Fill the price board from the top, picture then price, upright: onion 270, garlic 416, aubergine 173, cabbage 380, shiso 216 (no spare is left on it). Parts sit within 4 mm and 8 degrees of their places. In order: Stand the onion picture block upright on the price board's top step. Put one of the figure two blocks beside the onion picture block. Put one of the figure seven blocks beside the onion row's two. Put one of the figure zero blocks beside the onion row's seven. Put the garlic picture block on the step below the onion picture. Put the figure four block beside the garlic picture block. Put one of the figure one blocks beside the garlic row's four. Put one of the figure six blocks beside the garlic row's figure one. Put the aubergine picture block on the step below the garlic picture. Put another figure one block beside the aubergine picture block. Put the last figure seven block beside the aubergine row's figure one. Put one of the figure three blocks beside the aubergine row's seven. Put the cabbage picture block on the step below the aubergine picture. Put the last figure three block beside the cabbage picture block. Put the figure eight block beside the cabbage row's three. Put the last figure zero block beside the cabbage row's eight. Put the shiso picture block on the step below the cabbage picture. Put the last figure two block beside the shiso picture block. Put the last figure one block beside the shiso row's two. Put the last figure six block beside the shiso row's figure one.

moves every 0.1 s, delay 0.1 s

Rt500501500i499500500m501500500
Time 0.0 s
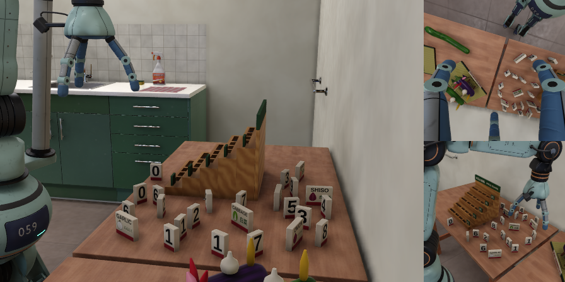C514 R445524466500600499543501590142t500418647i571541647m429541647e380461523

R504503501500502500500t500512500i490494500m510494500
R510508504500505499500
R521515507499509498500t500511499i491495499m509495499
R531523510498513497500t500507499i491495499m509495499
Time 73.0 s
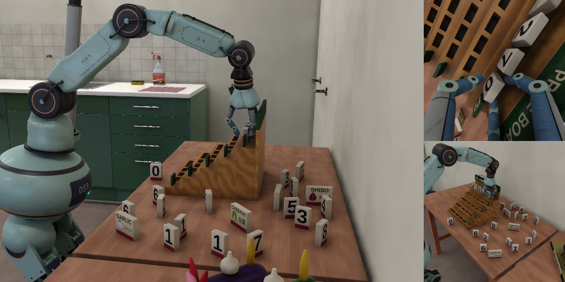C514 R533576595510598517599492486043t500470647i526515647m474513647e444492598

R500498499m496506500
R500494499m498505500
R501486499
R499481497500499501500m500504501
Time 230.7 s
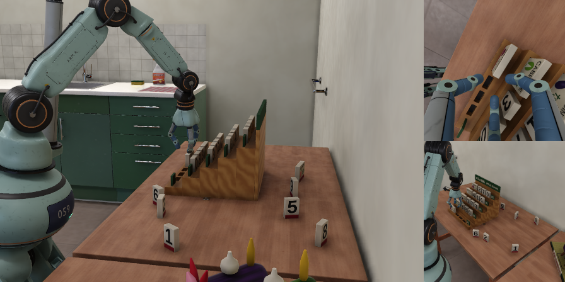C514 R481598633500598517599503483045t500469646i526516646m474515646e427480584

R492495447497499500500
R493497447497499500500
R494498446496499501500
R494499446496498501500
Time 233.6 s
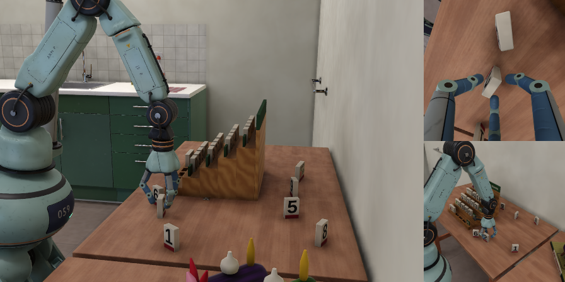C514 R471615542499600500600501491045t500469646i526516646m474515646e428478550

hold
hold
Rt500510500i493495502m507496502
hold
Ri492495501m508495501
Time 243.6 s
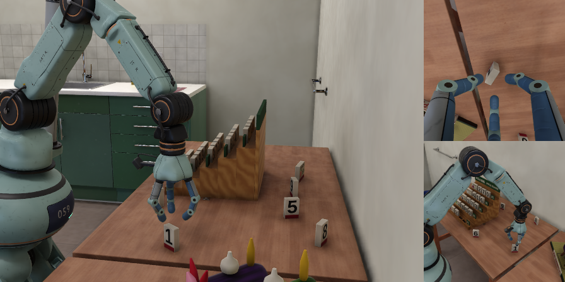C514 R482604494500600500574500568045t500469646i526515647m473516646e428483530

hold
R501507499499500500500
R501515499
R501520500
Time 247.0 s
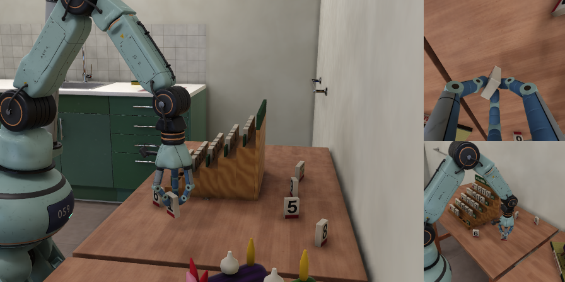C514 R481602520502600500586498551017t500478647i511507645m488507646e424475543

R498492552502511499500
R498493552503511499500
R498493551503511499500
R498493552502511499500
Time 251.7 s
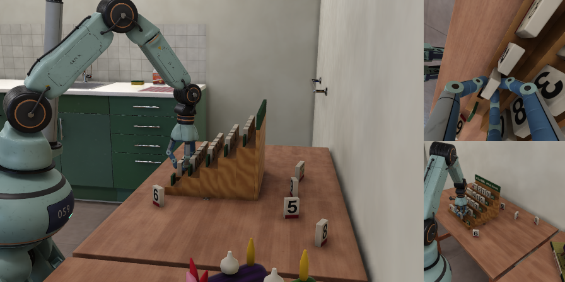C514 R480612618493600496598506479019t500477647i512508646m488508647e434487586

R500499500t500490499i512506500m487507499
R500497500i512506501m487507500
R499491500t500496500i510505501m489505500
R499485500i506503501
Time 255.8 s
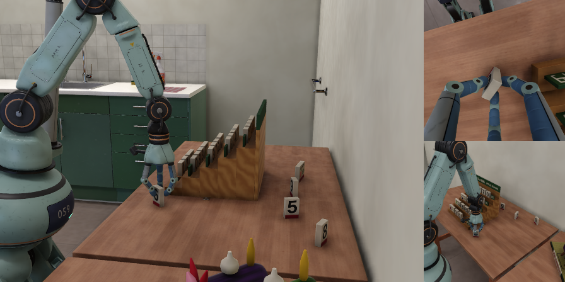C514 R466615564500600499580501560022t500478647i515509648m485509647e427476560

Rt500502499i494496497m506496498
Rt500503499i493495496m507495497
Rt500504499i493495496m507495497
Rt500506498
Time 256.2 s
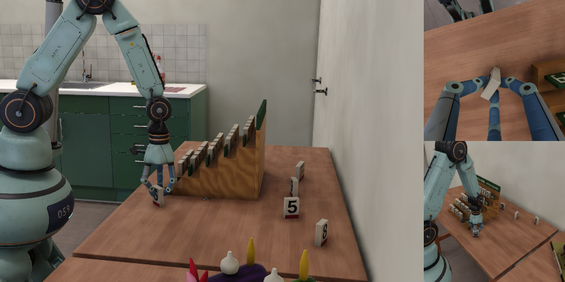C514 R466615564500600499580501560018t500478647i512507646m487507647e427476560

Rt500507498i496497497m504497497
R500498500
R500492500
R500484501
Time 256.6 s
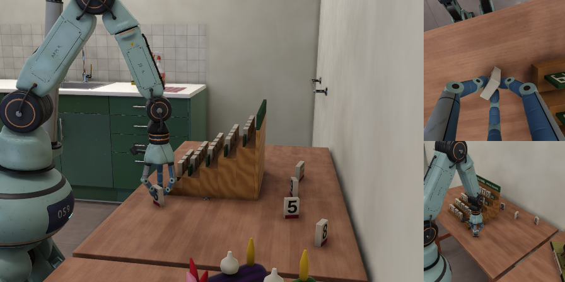C514 R466615564500600499580501560017t500478647i511507645m488507646e425475560

R501477506500503500500
R502474512501507499500
R504473522502512498500
R505476529502516498500
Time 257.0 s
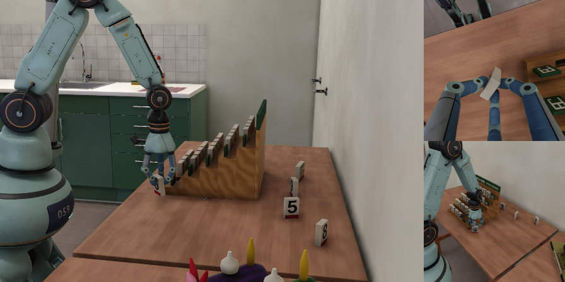C514 R467605568501600500584499554017t500479647i511507645m488508646e417470561

R506479533503518499500
R506483534503518499500
R508488534503518498500
R509491535504518498500
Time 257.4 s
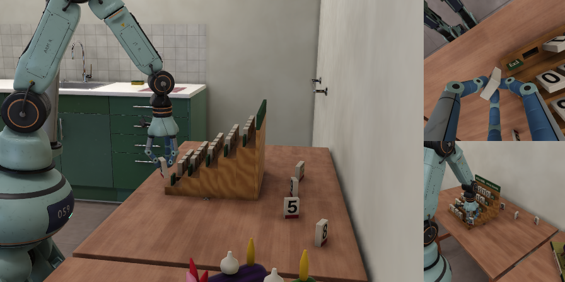C514 R470595584505600503596495526017t500479647i511507645m488508646e413468564

R509495534504518498500
R510498534504518498500
R509502531504517499500
R508506528503517499500
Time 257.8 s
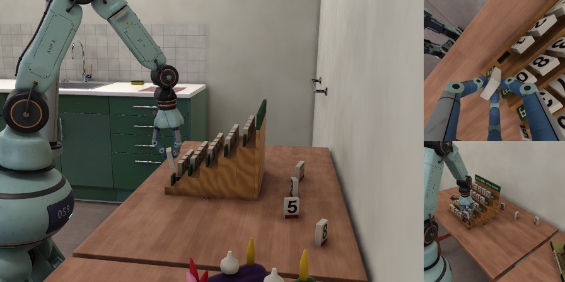C514 R474594597508599506600492502017t500479647i511507645m488508646e415469569

R506513519503514498500
R504520510502511499500
R502521504501506499500
R501517501
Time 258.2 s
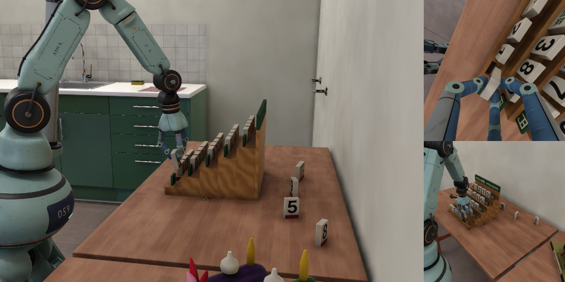C514 R477601605511599507598490483017t500479647i511507645m488508646e421473573

R499509500501500500500
R499503499
hold
hold
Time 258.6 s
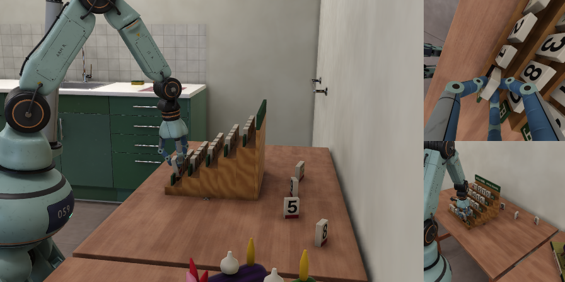C514 R476604605511599508598490482017t500479647i511507645m488508646e422474574

hold
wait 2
R502502501499500504500
R503504502499500507500
R502506501500500506500
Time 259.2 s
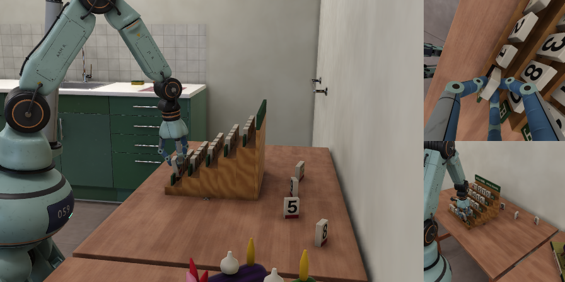C514 R477605605506600507598495482017t500479647i511507645m488508646e424476574

R500506500500500502500
R498506499
R497505498
R497504497
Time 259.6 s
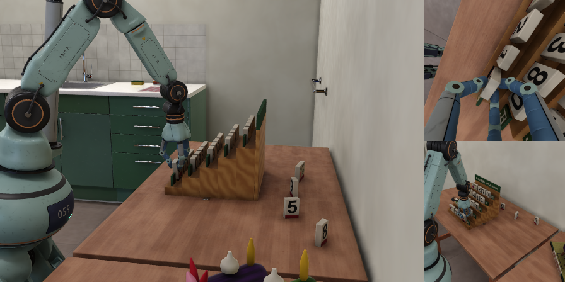C514 R477607605504600507598497482017t500479647i511507645m488508646e426477575

R498504498
R501505501497500503500
R503506503495501506500
R505507504494501507500
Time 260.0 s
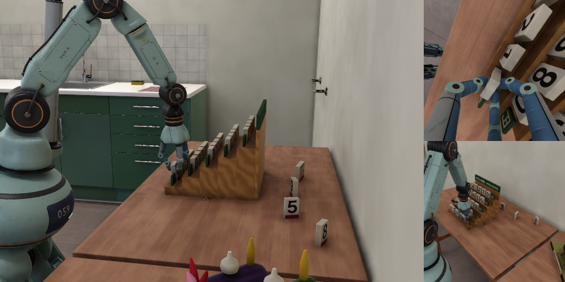C514 R476609604501600504598500482017t500479647i511507645m488508646e429479577

R505506503495500508500
R504504502497500506500
hold
hold
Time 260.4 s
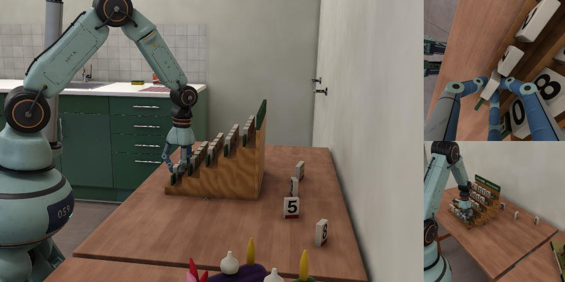C514 R478612605492600498598508481017t500479647i511507645m488508646e433483579

hold
Rt500500499i501500501m499500501
Rt500501500i499500500m501500500
Rt500498500i502501500m498501500
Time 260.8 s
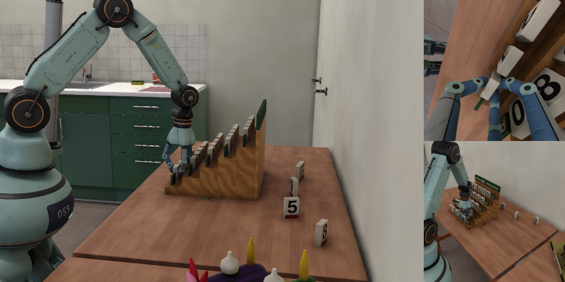C514 R478612605492600499598508481019t500478647i512508646m488508647e433483579

Rt500496500i503502499m497502499
Rt500490500i512506500m488506500
Rt500480499i522512501m478512500
Ri521511501m479511500
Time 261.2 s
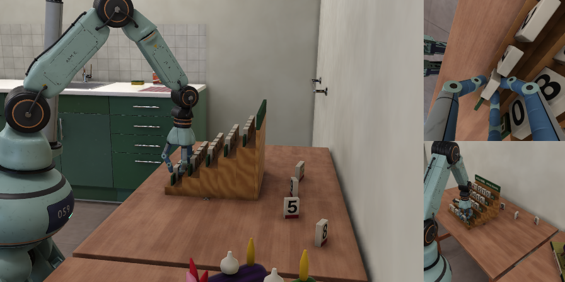C514 R478612605492600499598508481032t500471647i518511645m482512646e433483579

Rt500490499m485508500
Ri509506500
Ri507505500
hold
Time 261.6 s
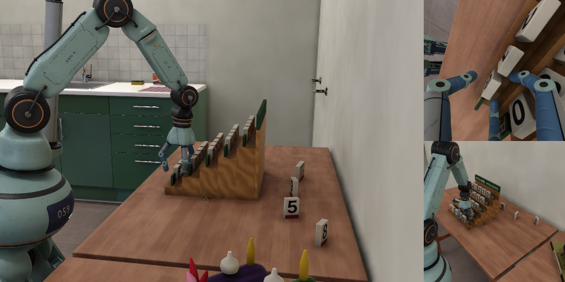C514 R478611605492600499598508481066t500457646i535519646m464521646e433483579

Ri506505501m498501501
Ri505505501
R500499501i504506501m498502501
R500495501
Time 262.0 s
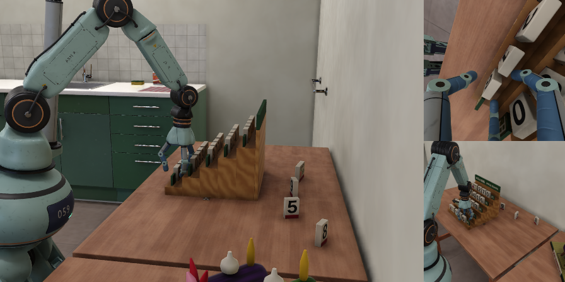C514 R477611605492600499598507481071t500457646i539521647m462521647e433483579

R501488500i502505500m500501500
R500479500m501499499
R498471501i499501500
R493466507i497497500
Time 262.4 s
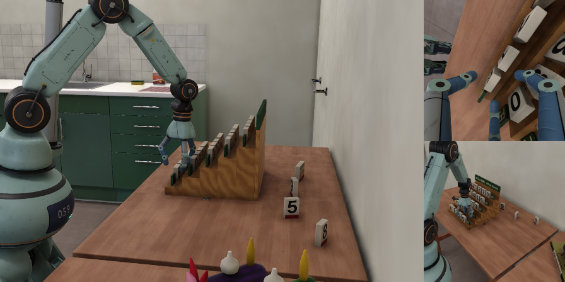C514 R477603606492600499598507481073t500457646i540525647m463521646e428479577

R486461515500500499500
R480459521
R476459523500500499500
R477463523
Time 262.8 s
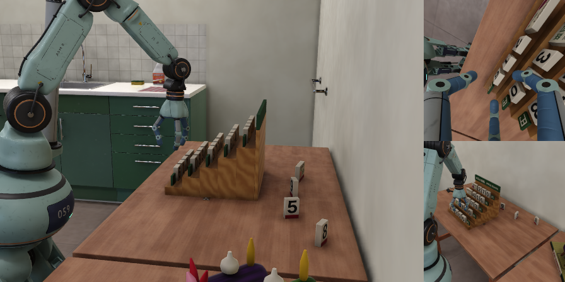C514 R469585614494600499598505481070t500457646i538522647m463521646e416471575

R479467522501500499500
R484474518
R489482512
R494490507500501500500
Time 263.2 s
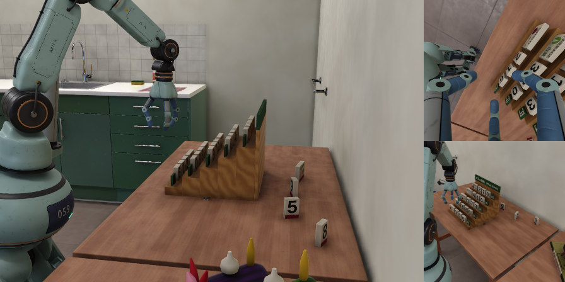C514 R462574621496600499598504481070t500457646i538522647m463521646e408467574

R498497503
R499500501500500500500
hold
hold
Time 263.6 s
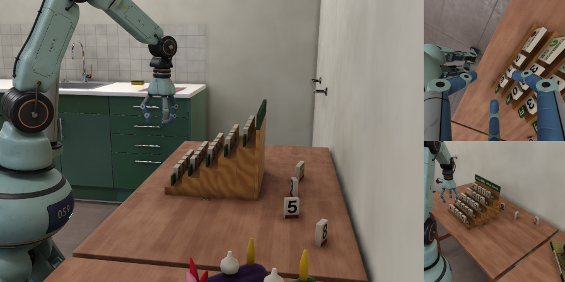C514 R461573622496600499598504481070t500457646i538522647m463521646e407467574

hold
hold
hold
hold
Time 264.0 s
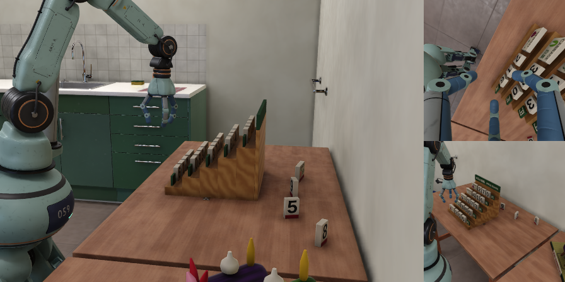C514 R461573622496600499598504481070t500457646i538522647m463521646e407467574

hold
hold
hold
hold
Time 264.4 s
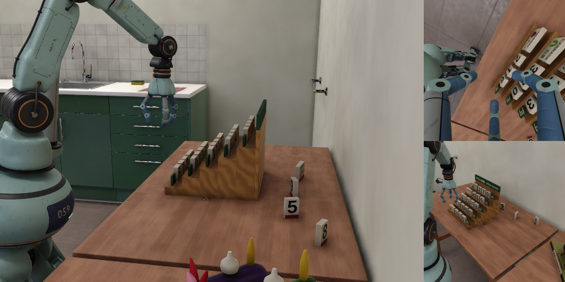C514 R461573622496600499598504481070t500457646i538522647m463521646e407467574

done
